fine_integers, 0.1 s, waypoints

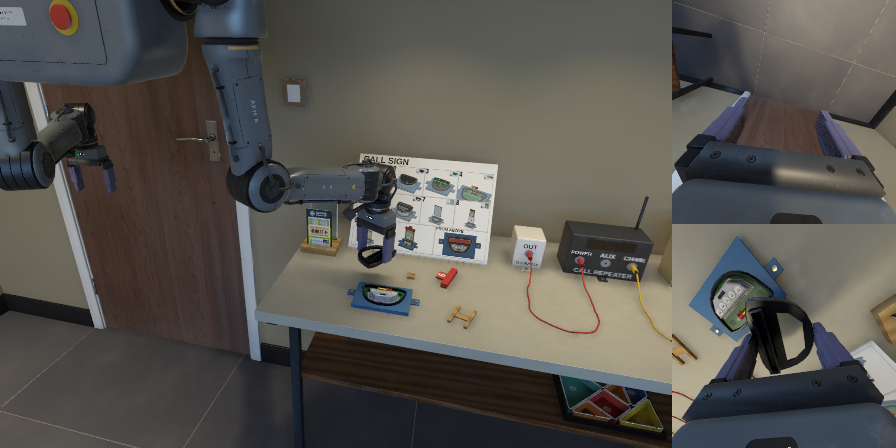R 359 -449 854, 0 0 -100, 52 86 0, 77. L 340 391 957, 0 0 -100, -9 100 0, 94. Base. Camera -652 -600 1416, 88 22 -43, 25 -97 1
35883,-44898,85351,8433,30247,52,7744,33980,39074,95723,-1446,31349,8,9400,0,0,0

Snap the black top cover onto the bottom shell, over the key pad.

34042,-45894,85352,947,31384,38,6612,33972,39092,95685,-1312,31353,48,9400,17,57,-1
